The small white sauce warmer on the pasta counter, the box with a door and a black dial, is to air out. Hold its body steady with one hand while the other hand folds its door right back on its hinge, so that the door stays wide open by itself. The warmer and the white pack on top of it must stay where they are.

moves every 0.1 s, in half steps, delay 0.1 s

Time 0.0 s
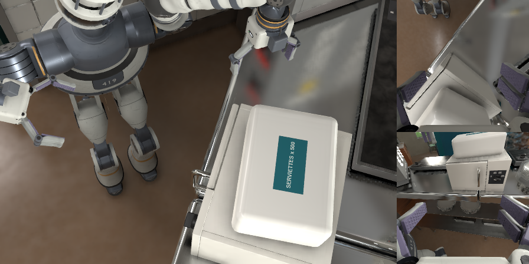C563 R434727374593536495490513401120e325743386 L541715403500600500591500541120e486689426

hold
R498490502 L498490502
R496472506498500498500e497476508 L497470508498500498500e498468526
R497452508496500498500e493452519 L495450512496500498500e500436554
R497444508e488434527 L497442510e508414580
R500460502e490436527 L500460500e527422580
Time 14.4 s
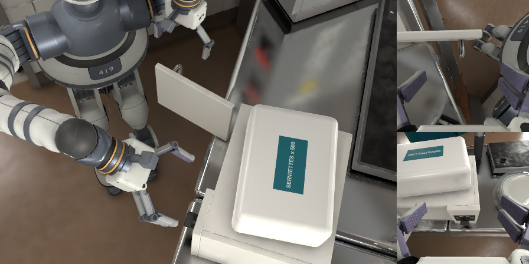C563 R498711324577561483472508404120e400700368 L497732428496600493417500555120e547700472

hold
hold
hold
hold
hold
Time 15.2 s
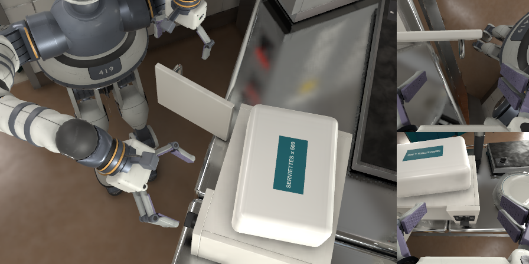C563 R498712324577561483472508404120e400700368 L497732428496600493417500555120e547700472

done
